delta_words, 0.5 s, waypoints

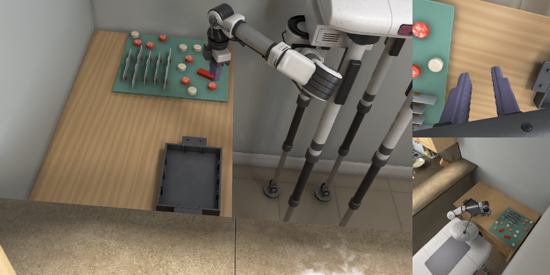R 102 948 1164, 1 100 0, 38 -1 -93, 25. Base. Camera 1140, 6 74 68, 100 -8 0

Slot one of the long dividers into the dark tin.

R left 88 down 49 away 112 ccw 34 tipleft 1 close 9
